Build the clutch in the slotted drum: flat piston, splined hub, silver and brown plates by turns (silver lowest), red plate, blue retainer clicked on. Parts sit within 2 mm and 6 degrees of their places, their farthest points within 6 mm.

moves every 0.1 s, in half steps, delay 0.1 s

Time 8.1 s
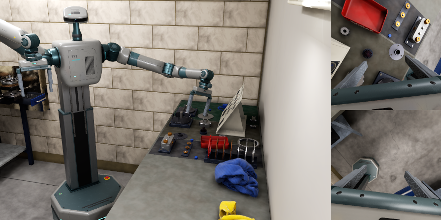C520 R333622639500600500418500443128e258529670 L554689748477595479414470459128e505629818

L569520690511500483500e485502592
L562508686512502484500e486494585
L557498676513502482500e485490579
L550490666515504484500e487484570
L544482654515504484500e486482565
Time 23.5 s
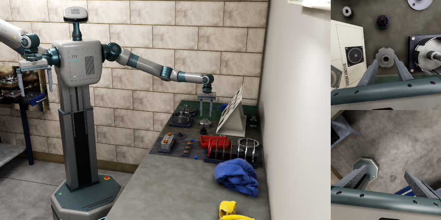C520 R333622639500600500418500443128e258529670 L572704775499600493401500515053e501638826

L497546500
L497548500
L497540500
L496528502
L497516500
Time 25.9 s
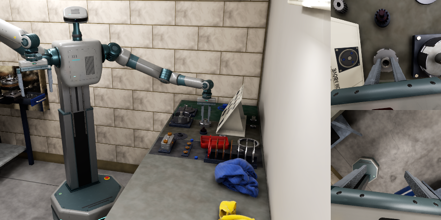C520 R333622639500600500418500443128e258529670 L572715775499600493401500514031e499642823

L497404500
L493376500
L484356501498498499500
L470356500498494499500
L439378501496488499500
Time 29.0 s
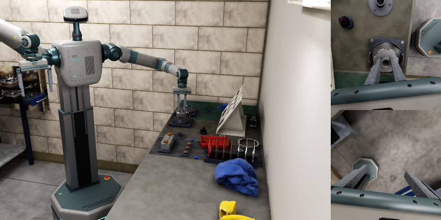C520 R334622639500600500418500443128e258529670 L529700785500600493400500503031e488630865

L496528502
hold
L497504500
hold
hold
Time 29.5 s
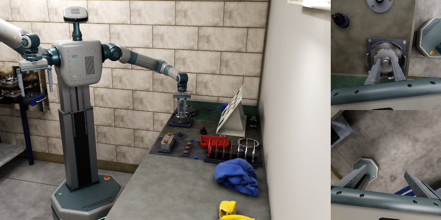C520 R334622639500600500418500443128e258529670 L529705785500600493400500503031e488632864

hold
hold
hold
L497496500
hold
hold
L497500500500500500523
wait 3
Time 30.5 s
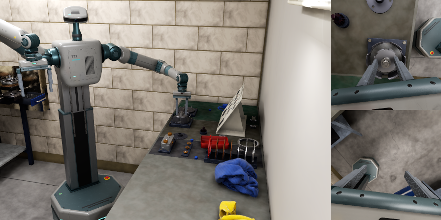C520 R333622639500600500418500443128e258529670 L529706785500600493400500504054e488633864

L498486503
L498462503
L500430503497502500496
L504400501494504501500
L516380502488508503488e510452513
L529372502480512507500e503468512
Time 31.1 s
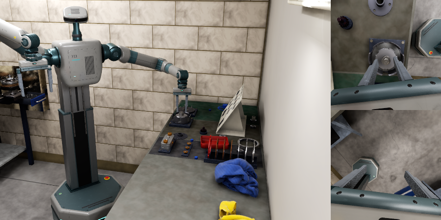C520 R333622639500600500418500443128e258529670 L530695785500600491400500505038e489626866

L539382502473516509489
L545400504469516511500
L542424504470516510494
L538440503471514508500
L529454505478512506497
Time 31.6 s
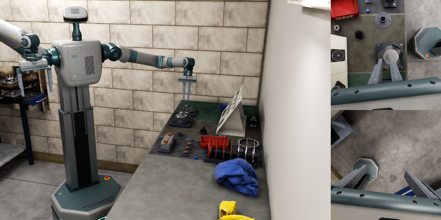C520 R333622639500600500418500443128e258529670 L538675785491596473401495515021e489625867

L520466503485508503500
L512478501490506503500
L504488501494502501500
hold
hold
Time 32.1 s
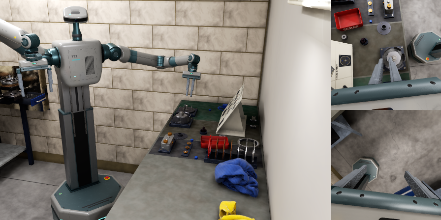C520 R333622639500600500418500443128e258529670 L542670785487593465402494520018e489625866

hold
hold
B503499500
B508497501
B514495502
B520493502
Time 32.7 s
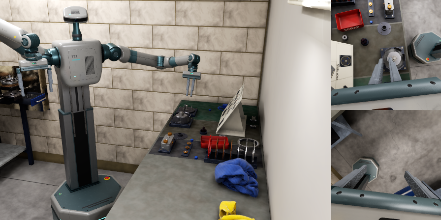C520 R334621637500600500418500443128e259529666 L542670784487593464402494520018e490625863

B526491502
B531489503
B536487504
B540486504
B545484505
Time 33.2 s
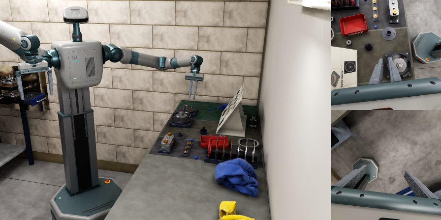C520 R340622620500600500419500442128e266529648 L547670770488593464402494519018e494625848

B549483505
B553481505
B556480505
B560479506
L497496500 B562479507
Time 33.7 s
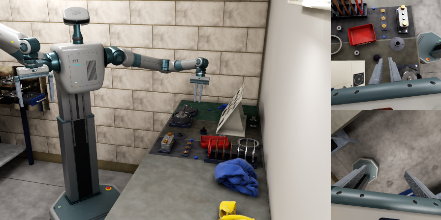C520 R351622593500600500420500440128e277529618 L555670746488593464402494517018e501625822

B563478507
B564477507
B566477506
B566477506
B565477507
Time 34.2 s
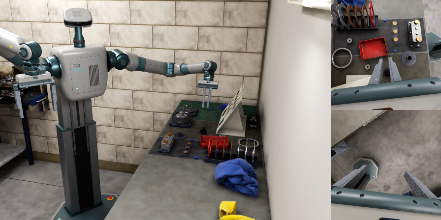C520 R366622558500600500421500438128e291529581 L566670716489593464401494515018e510625791

B564477507
B563478506
B561479506
B559480506
B556480506
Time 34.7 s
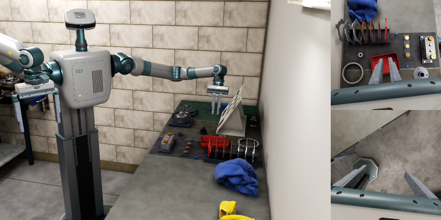C520 R381622525500600500423500436128e305529547 L577670688490593464401494512018e519625762

B553481505
B549483505
B545484505
B540486504
B535488504
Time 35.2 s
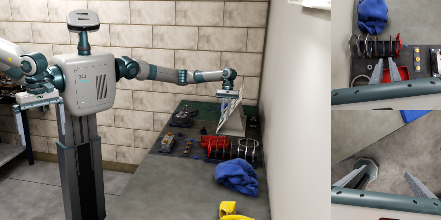C520 R394622499500600500424500435128e316529520 L587670665491593464401494510018e527625739

B530490503
B524491503
B519493502
B513495501
B507497500
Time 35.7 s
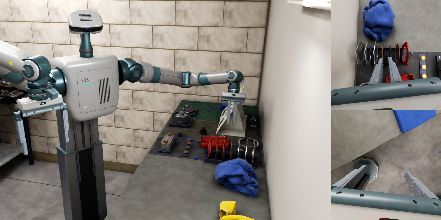C520 R401622485500600500425500434128e322529508 L592670654491593464401494509018e531625728

hold
hold
hold
hold
hold
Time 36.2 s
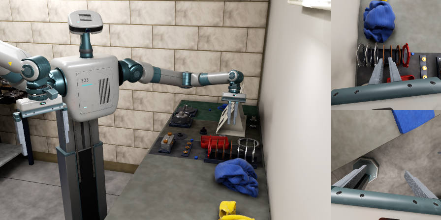C520 R400622485500600500425500434128e322529507 L592670653491593463401494509018e531625728

hold
hold
hold
hold
hold
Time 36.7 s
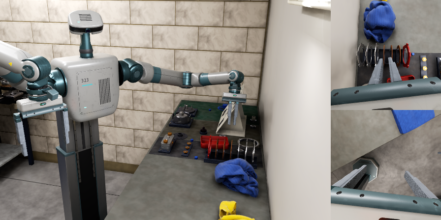C520 R401622484500600500425500434128e322529507 L592670653491593464401494509018e531625728

hold
hold
L506488499493502500500
L514478501484506501500
L527466501473510499500
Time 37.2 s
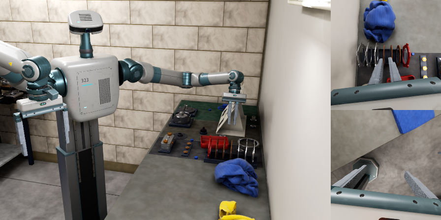C520 R401622484500600500425500434128e323529507 L592669653491592462401494510018e531625727

L536458502464512501500
L542452501459514501500
L546454500457514500500
L542482491459514501500
L535516484463512499500
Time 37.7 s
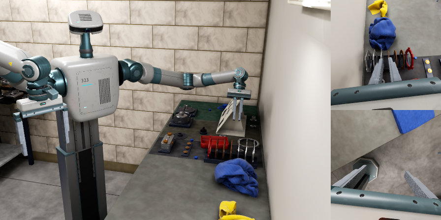C520 R401622485500600500425500434128e322529507 L600662653486580442402497520018e534627723

L519554475474508501500
L506576472486504499500
L498580473
L494572478
L492554484
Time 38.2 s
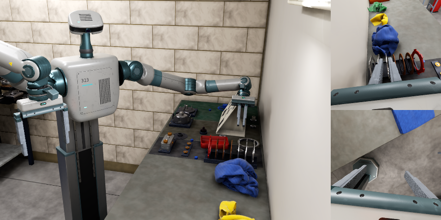C520 R401622484500600500425500434128e322529507 L604673648482571432403499525018e534635717

L493538490
L495522494
hold
hold
hold
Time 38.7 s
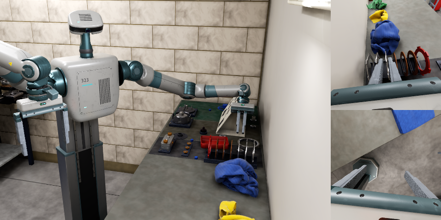C520 R401622485500600500425500434128e322529507 L603680646482571432403500525018e533638716

hold
L493508490
L491520478
L489530469
L490530467498500499500
L489526472
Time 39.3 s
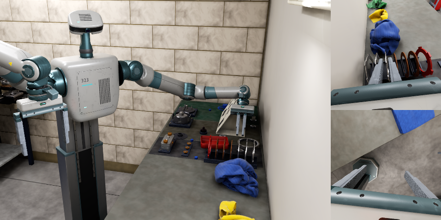C520 R401622485500600500425500434128e322529507 L603683643482571432403500525018e533641714

L490520480
L492510487
L495504494500500500500
hold
hold
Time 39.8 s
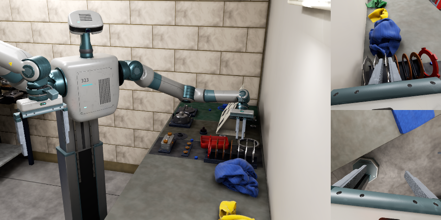C520 R401622485500600500425500434128e322529507 L601687640482570431403500525018e533643713

hold
L497496500500500500482
hold
hold
hold
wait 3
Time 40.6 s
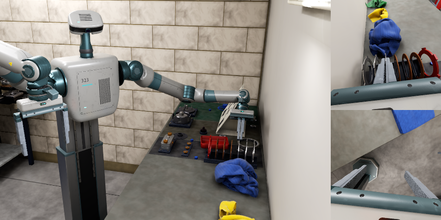C520 R401622485500600500425500434128e322529507 L601687639482571431403500525002e533643713

hold
hold
L497494500
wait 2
L496468502
L497438500e508470513
L495398496497498500500
L493370490496494502500
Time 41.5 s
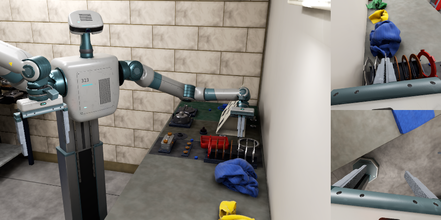C520 R401622485500600500425500434128e322529507 L602679639483570431403500524002e533640715

L489358472488486506500
L485360453479478511500
L482374441472470514500
L480390444468464516500
L473414467467462517500
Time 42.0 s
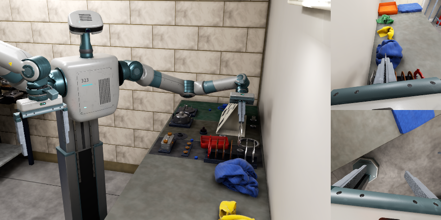C520 R401622484500600500425500434128e322529507 L600654631490560421401496509002e532638718

L466436499467462517500
L455462546468462516500
L449484587471460515500
L443502618472460514500
L442512632475462513500e359590541
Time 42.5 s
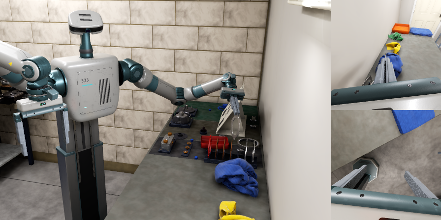C520 R401622485500600500425500434128e322529507 L592647639508542410403484484002e514655726

L442518639475462513500e356582534
L442522639475464513500e358572525
L442522639476464512500
L442522639476464512500
L441522641476462512500
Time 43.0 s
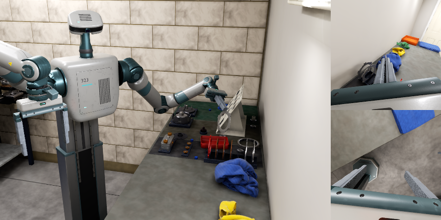C520 R401622484500600500425500434128e323529507 L581651667528529408411471464002e486669731

L442524642475462513500
L442524642474462511500
L441524641473464512500
L441524641473464512500
L441524641473464512500
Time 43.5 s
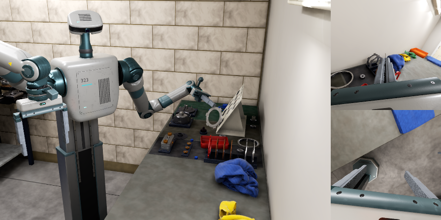C520 R401622484500600500425500434128e323529507 L570656695550517415426456448002e461677730

L439526642473464512500
L437526643472466511500
L437526643470466513500
L435528642470466513500
L435528642469468511500
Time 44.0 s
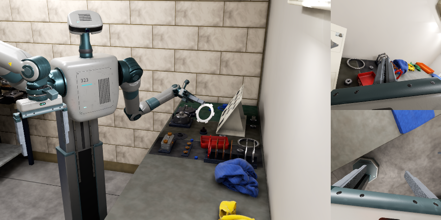C520 R401622484500600500425500434128e323529507 L558661723568507427444440443002e444679728

L433528640469468511500
L432528642466468512500
L431530641466470512500
L431530641466470512500
L431530641466470512500
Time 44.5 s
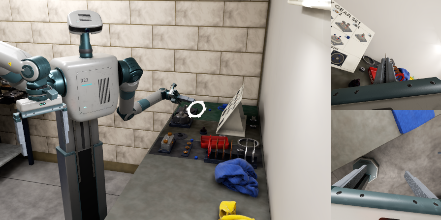C520 R400622484500600500425500434128e323529507 L545667751581499442461424448002e434677727

L431530641466470512500
L431532641466470512500
L431532641466470512500
L429534640464470511500
L431536636464468511500
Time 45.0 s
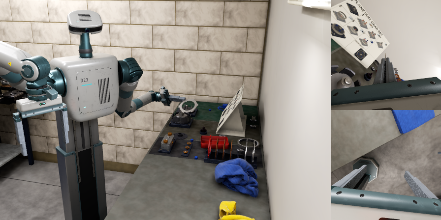C520 R400622485500600500425500434128e323529507 L532674779592494460478411461002e430673731

L433542628463466512500
L441554604463466515500
L452566576465464516500
L466578542468464516500
L475582516469466514500
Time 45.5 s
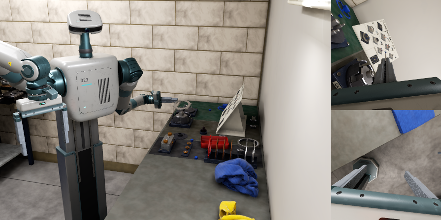C520 R400622485500600500425500434128e323529507 L521685799599497484494402480002e426672731

L483576499473470512500
L486564495477474510500
L491548496484482508500
L492534497488488506500e479510474
L497520498
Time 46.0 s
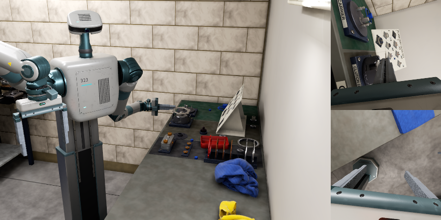C520 R400622484500600500425500434128e323529507 L518697798600503501503400494002e420678721

L497510500496496502500
hold
hold
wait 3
L503500500
L503502500
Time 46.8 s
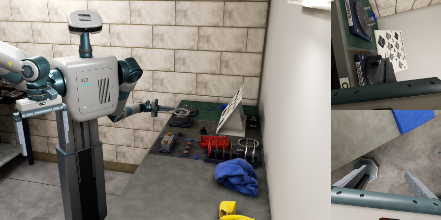C520 R400622484500600500425500434128e323529507 L518699798600505502505400496002e419678720

hold
L503502500
hold
hold
hold
L502510501502500501500
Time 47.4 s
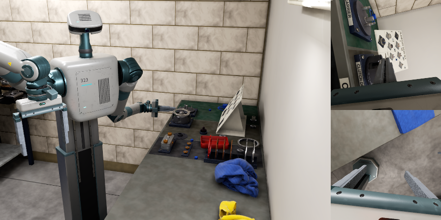C520 R400622484500600500425500434128e323529507 L518699798600505502505400496002e419678720

L502522501503500502500
L502532501
L500536500
L500536500
L500534500502500501500
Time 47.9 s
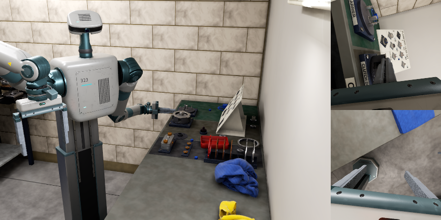C520 R400622484500600500425500434128e323529507 L518705798600506502506400494002e422679720

L500530500
L500526500
hold
hold
L499502502
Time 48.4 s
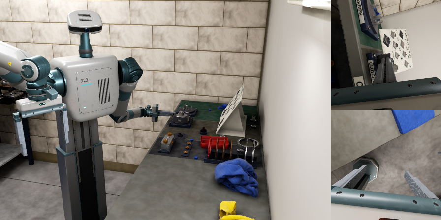C520 R400622485500600500425500434128e323529507 L519709798600506502507400493002e424680720

hold
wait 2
L500500500500500500510
L500500500500500500506
hold
hold
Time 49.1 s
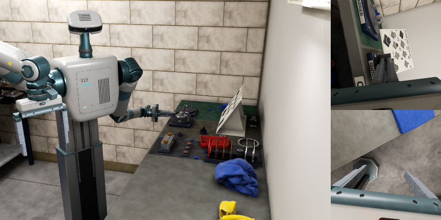C520 R400622484500600500425500434128e323529507 L518710798600507502507400493007e424680721

L491498508
L477494523
L466470535505506496506
L465430536514516491500
L473396525522526487503
L488380506528534483500
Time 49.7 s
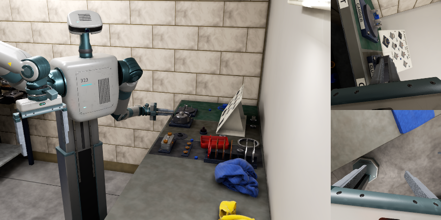C520 R400622484500600500425500434128e323529507 L514704803600504498504401489017e424674728

L506388479531536483500
L526406447533538483500
L545428418535536484500
L556446397535536484500
L564460383537536485500
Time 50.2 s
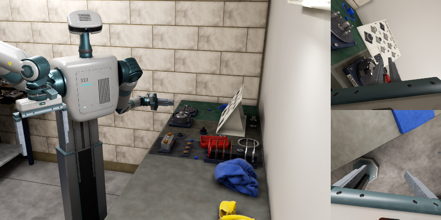C520 R400622485500600500425500434128e323529507 L517684795597496474488406469017e427670734

L568466378537536485500
L567468375538536483500
L567468375536534482500
L567470375536536482500
L566470377535536484500
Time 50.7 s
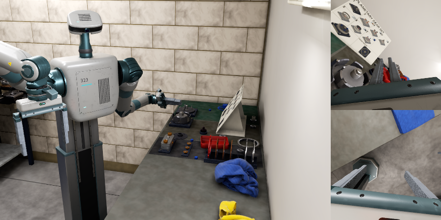C520 R400622485500600500425500434128e323529507 L530678771587496451469418451017e432675730

L564470376535536484500
L563472377535536484500e537506501
L560472375535538484500
L560472375533538483500
L558474374531540483500
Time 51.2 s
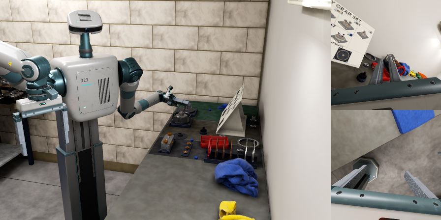C520 R400622484500600500425500434128e323529507 L543672746572501431447436444017e440676730

L557476375531540483500
L556476374531540483500
L554476376528540483500
L552476376528542483500
L550476378528542483500
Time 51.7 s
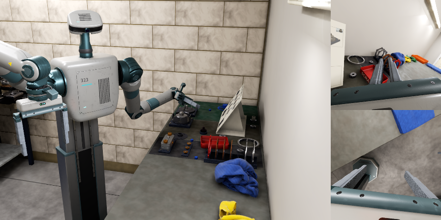C520 R401622484500600500425500434128e323529507 L554668721552510415426454450017e453676731

L549478376528544483500
L550478378525542484500
L549478379525542484500
L549480379525542484500
L548478381526542482500
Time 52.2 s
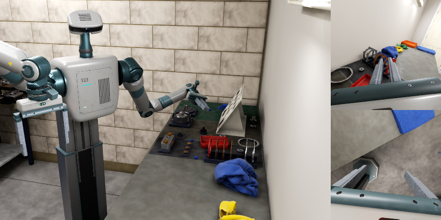C520 R401622484500600500425500434128e323529507 L564664696527522406410471468017e472673732

L548480381526542482500
L546482384526542482500
L543488387528542483500
L539502396528542483500
L527526408529540482500
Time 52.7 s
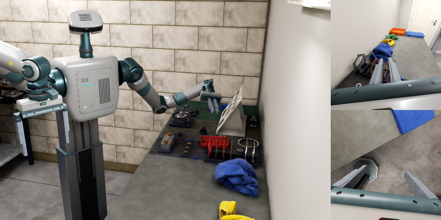C520 R401622484500600500425500434128e323529507 L574661673502537407401486492017e496664730

L514556425528538483500
L500582444528536483500
L492590461525532484500
L489588472522526484500
L490572480517520488500
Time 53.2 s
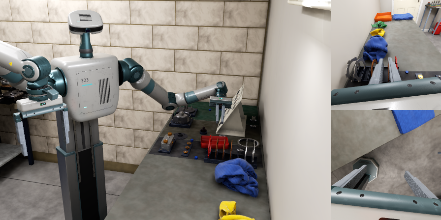C520 R401622484500600500425500434128e323529507 L576674660484554417401496516017e506660727

L491554486513514490500
L494532491509510494500
L495516496
hold
hold
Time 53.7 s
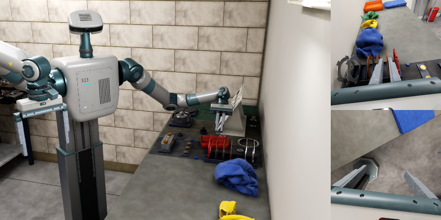C520 R401622484500600500425500434128e323529507 L575683657480561423403500525017e507660726

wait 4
L494496501
hold
hold
L497498500
hold
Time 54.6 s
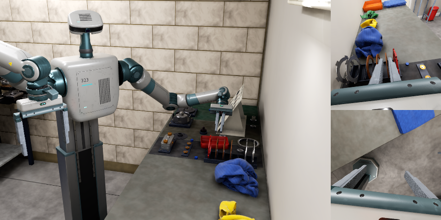C520 R401622484500600500425500434128e323529507 L575683657480561423403500525017e507660726

hold
L494508488
L491518476498500499500
L489528464
L489530462
L491524466
